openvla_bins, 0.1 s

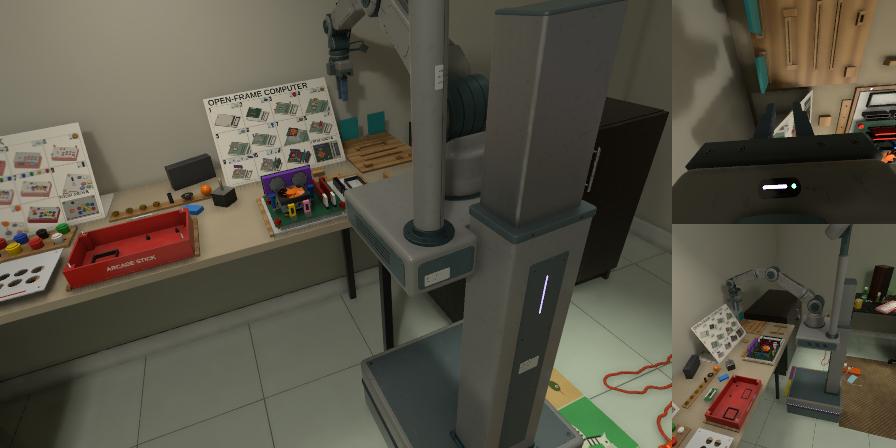R 25 -445 1364, 10 85 52, 34 46 -82, 25. Base. Camera 544, -11 -85 -52

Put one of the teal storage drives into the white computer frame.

132 126 139 129 128 127 58 128 128 128
